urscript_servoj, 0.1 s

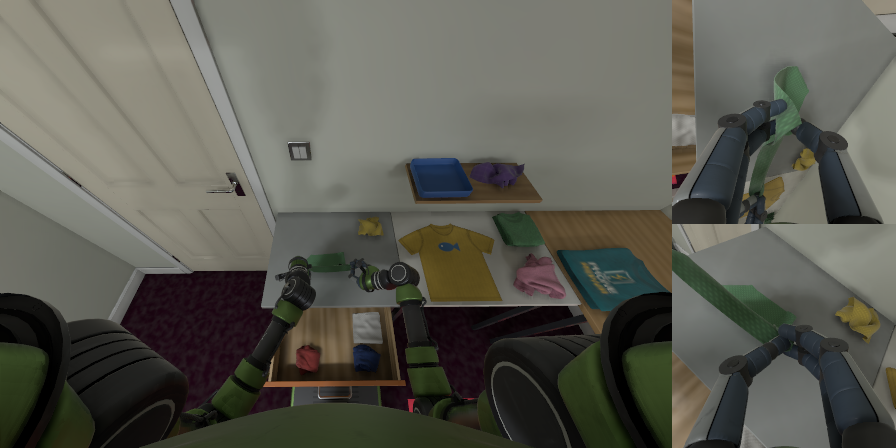R joints -2 -15 106 49 -84 22, 469 -70 946, 67 40 -62, 67 -69 27, 0, tips 0 -1 143, 12 3 146, -12 4 146. L joints -27 -20 113 -47 -47 -118, 458 121 944, 40 -1 -92, 89 26 38, 0, tips 0 2 145, 12 -5 147, -12 -4 147. Torso joints 762. Base. Head 0 55. Camera 104 0 1758, 57 0 -82, 0 -100 0
servoj([-0.0418, -0.2533, 1.8536, 0.8550, -1.4721, 0.3781]) # right
rq_move(255) # right
set_thumb([0.000, -0.001, 0.143]) # right
set_index([0.012, 0.003, 0.146]) # right
set_middle([-0.012, 0.004, 0.146]) # right
servoj([-0.4721, -0.3415, 1.9741, -0.8195, -0.8255, -2.0508]) # left
rq_move(255) # left
set_thumb([0.000, 0.002, 0.145]) # left
set_index([0.012, -0.005, 0.147]) # left
set_middle([-0.012, -0.004, 0.147]) # left
set_torso([0.762])
set_base([0.000, 0.000, 0.0000])
set_head([-0.0015, 0.9593])

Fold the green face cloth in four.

servoj([-0.0657, -0.1583, 1.8595, 0.8736, -1.5242, 0.4658]) # right
set_thumb([0.000, 0.025, 0.125]) # right
set_index([0.012, -0.019, 0.133]) # right
set_middle([-0.012, -0.018, 0.133]) # right
servoj([-0.4092, -0.2716, 2.0248, -0.7240, -0.9175, -2.1848]) # left
set_thumb([0.000, -0.028, 0.124]) # left
set_index([0.012, 0.021, 0.132]) # left
set_middle([-0.012, 0.020, 0.133]) # left
